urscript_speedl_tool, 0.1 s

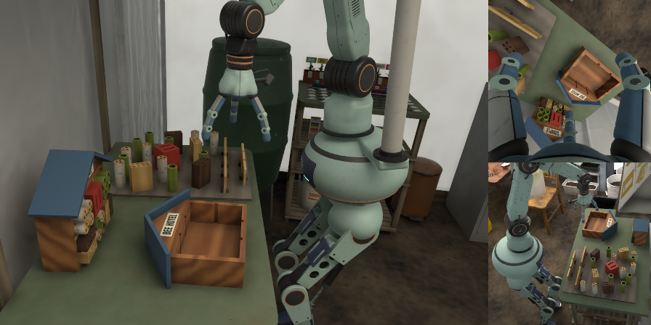R 1 324 876, 0 100 0, 9 0 -100, 142, tips 0 -82 147, 71 41 147, -71 41 147. Base. Camera 581, 3 43 90, 100 -7 0

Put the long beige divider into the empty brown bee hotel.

speedl(in_tool([0.007, -0.031, 0.011, 0.00, 0.00, 0.35]), a=5)
rq_move(13)
set_thumb([0.000, 0.110, 0.000])
set_index([-0.090, -0.050, 0.000])
set_middle([0.090, -0.050, 0.000])
set_base([0.003, 0.003, 0.00])
